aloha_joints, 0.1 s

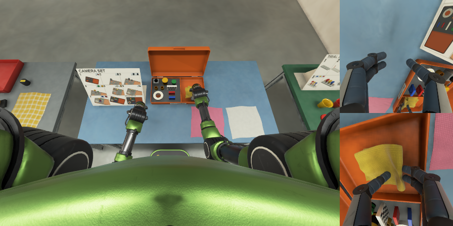R joints -6 5 76 -12 -30 -164, 592 -185 46, 19 0 -98, -98 5 -19, 24, tips 0 -21 146, 12 20 147, -12 20 147. L joints -13 -22 113 -22 -48 -147, 415 179 112, 14 -1 -99, 97 19 14, 43, tips 0 31 146, 12 -29 147, -12 -30 147. Torso joints 823. Base. Head 0 69. Camera 89 0 953, 36 0 -93, 0 -100 0
[-0.229, -0.379, 1.974, -0.391, -0.834, -2.561, 0.34, 0.000, 0.031, 0.146, 0.012, -0.029, 0.147, -0.012, -0.030, 0.147, -0.097, 0.082, 1.328, -0.208, -0.532, -2.861, 0.19, 0.000, -0.021, 0.146, 0.012, 0.020, 0.147, -0.012, 0.020, 0.147, 0.823, 0.000, 0.000, 0.000, 0.000, 1.199]

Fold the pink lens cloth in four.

[-0.229, -0.378, 1.973, -0.391, -0.834, -2.561, 0.34, 0.000, 0.031, 0.146, 0.012, -0.030, 0.147, -0.012, -0.029, 0.147, -0.101, 0.106, 1.321, -0.215, -0.616, -2.839, 0.19, 0.000, -0.021, 0.146, 0.012, 0.020, 0.147, -0.012, 0.020, 0.147, 0.823, 0.000, 0.000, 0.000, 0.000, 1.197]
